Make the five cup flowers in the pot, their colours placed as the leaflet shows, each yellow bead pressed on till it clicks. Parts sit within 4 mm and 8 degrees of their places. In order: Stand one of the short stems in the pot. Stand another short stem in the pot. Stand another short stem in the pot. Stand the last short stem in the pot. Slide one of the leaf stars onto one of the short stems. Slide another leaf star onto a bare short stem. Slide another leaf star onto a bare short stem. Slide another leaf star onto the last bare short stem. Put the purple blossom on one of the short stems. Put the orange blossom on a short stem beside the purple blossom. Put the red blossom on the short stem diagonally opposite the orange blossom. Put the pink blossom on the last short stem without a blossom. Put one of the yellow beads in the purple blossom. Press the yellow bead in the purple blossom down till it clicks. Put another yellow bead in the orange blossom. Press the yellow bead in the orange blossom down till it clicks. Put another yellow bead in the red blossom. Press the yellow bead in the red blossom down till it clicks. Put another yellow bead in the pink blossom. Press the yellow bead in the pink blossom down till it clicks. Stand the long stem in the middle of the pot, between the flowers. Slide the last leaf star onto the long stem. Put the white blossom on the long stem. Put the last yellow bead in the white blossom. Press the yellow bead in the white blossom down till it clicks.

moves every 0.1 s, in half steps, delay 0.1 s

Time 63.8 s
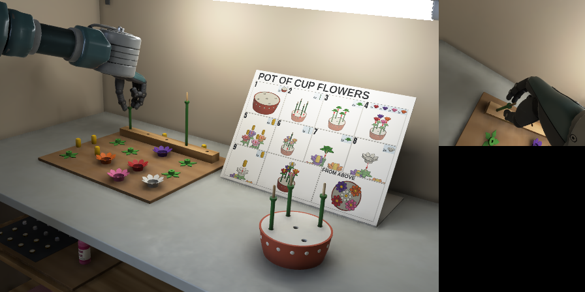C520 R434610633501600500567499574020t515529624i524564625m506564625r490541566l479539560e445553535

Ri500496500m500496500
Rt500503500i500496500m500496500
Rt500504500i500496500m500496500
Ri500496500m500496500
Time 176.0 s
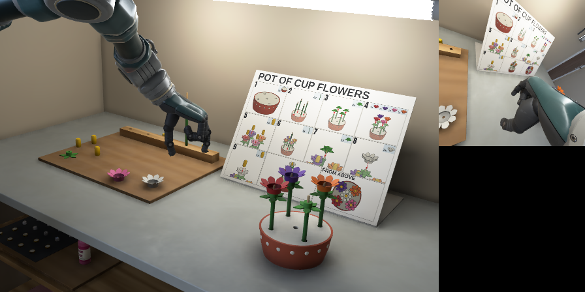C520 R485603523502600500593498536038t515511624i515583625m506544574r490540566l479539559e453511443

R453514534502462501500
R451514533502462501500
R451514535500464500500
R449514534500464500500
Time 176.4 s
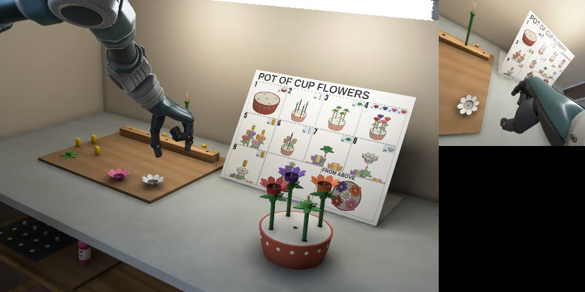C520 R477606529502600501582498557038t515511624i515583625m506544574r490540566l479539559e454513444

R446516536500462500500
R444516535500462500500
R442516536500462500500
R439518537502464501500
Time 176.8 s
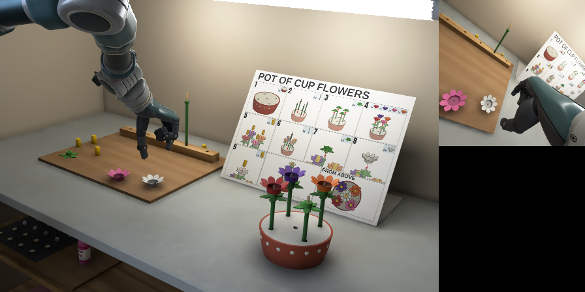C520 R464610537502600501561498579038t515511624i515583625m506544574r490540566l479539559e457517448

R437520538502464501500
R430526540500464500500
R427530541500464500500
R434536535500470500500
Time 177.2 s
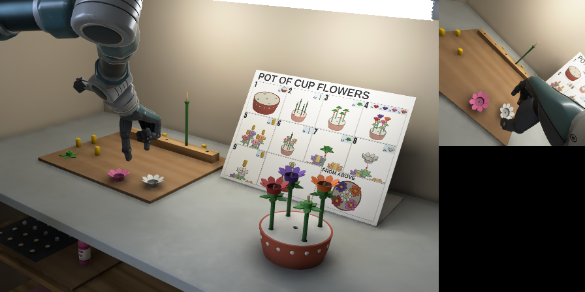C520 R453614544501600502541498591038t515511624i515583625m506544574r490540566l479539559e460522453

R447536527500480500500
R465532515500488500500
R483524506
R494512500
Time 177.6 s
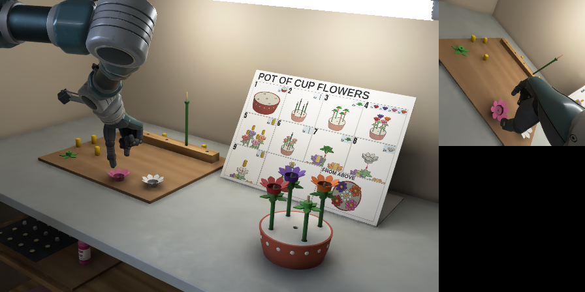C520 R442622551501600502525498597038t515511624i515583625m506544574r490540566l479539559e463531461

hold
hold
R498508495
R496518492
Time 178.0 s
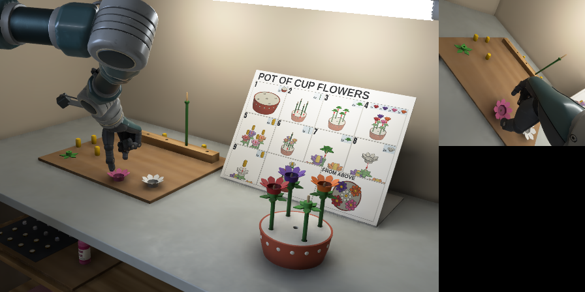C520 R441623551501600502525498597038t515511624i515583625m506544574r490540566l479539559e463532461

R496526492
R497530497
R498524499
R497516501
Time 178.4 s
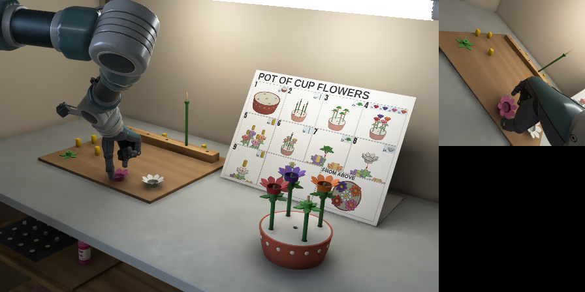C520 R441629550501600502525498597038t515510624i515583625m506544574r490540566l479539559e463534463

hold
hold
hold
Rt500506500i500494500
hold
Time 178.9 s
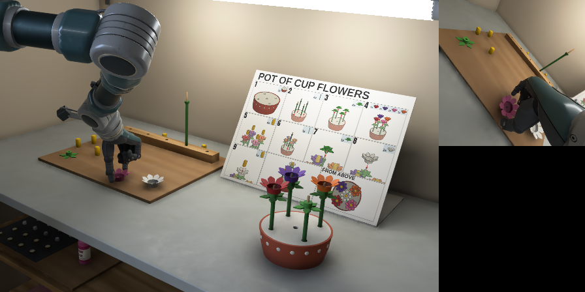C520 R441630550501600502525498597037t515511624i515583625m506544574r490540566l479539559e463535463

hold
Rt500499500i500500501
Rt501500500i500499500m500500499
Rr500500499l500500499
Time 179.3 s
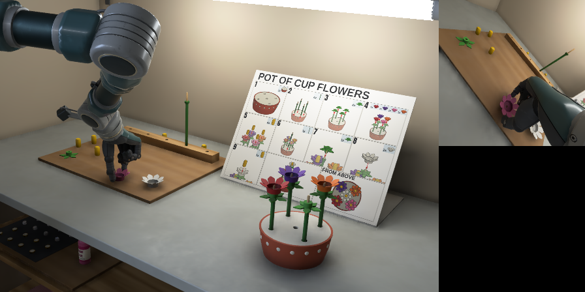C520 R441630550501600502525498597032t515515624i515579626m506544574r490540566l479539559e463535463

Rt500501500m500500498
Rt499502500i500498500m500500501r499500500l500500501
Ri500499500m500500501l500500501
Rt500501500m500500501l500501500
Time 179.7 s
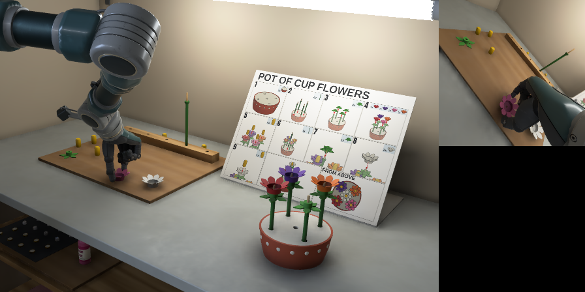C520 R441630550501600502525498597030t515515624i515577625m506543574r490540566l479539560e463535463

Rt500501500i500498500m500500499r500500499l500500499
R499492497
R501478496
R519462490500506500500m500500499
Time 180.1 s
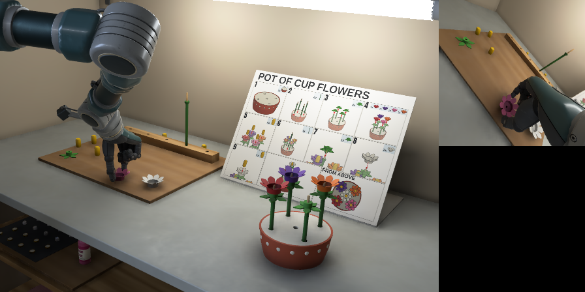C520 R442628550501600502525498597030t515515624i515577625m506543573r490540565l478539559e463534462

R545450476500516500500
R567450463500526500500t501502500
R578456456500532500500
R579464454500536500500i500499500
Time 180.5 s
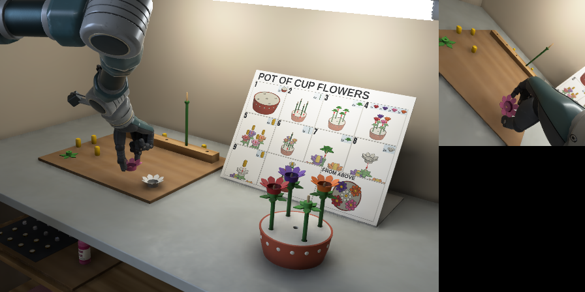C520 R452620544501600502538498592030t515515624i515577625m506544572r490540565l478539559e461525456

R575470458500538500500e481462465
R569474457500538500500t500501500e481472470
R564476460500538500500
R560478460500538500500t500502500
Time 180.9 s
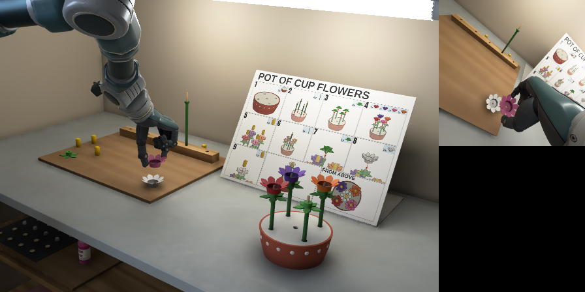C520 R469613534501600501564498577030t516516624i515577625m506544572r490540565l478539559e456516448

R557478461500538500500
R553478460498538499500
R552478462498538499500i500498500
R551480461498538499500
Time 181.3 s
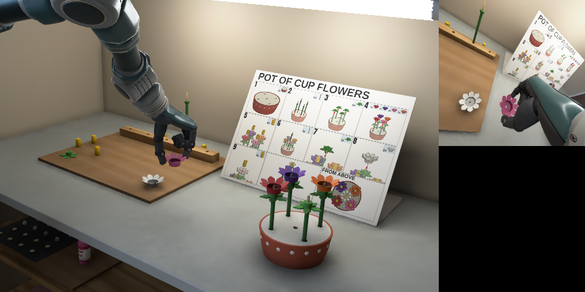C520 R481609526501600501583499556029t516517625i515577625m506544572r490540565l478539559e454512445

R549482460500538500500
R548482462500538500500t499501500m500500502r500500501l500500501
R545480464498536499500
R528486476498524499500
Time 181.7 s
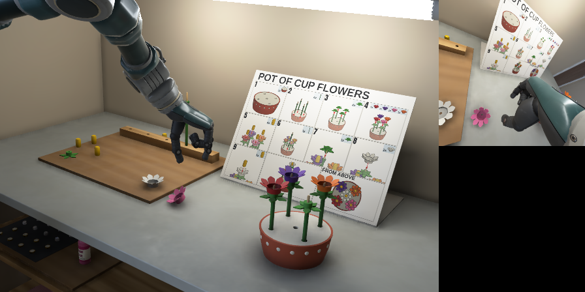C520 R492605518501600500595499532027t515518625i515575625m506543574r490540565l478539559e452509443

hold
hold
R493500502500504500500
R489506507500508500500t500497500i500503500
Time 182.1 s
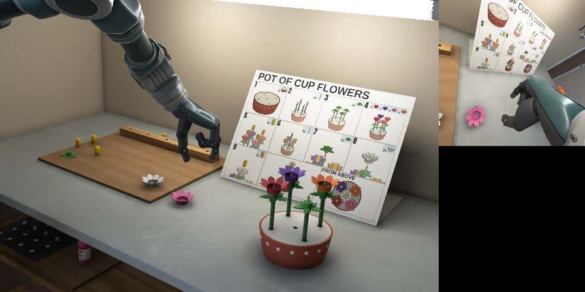C520 R493605517501600500596499527027t515518625i515575625m506543574r490540566l478539559e452509443

R483520513500518500500t500492500i500508500
R479532516501528498500
R477538517501534498500
R475540516501536498500
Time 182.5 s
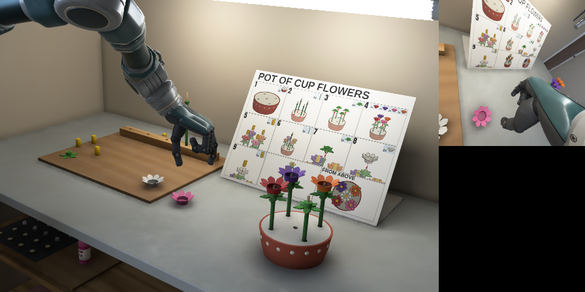C520 R490610520501600500600499510038t515511625i515583625m506543574r490540566l478539559e457516448

R475542516499538497500
R477542515499536497500
R477540515500532500500
R480538514500526500500
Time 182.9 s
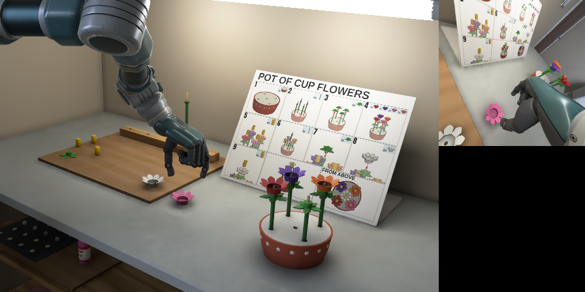C520 R485619523502600500599498484038t515510625i515583625m506543574r490540566l478539559e462527457

R484532509500516500500
R490524505501508498500
R494512500501504498500
hold
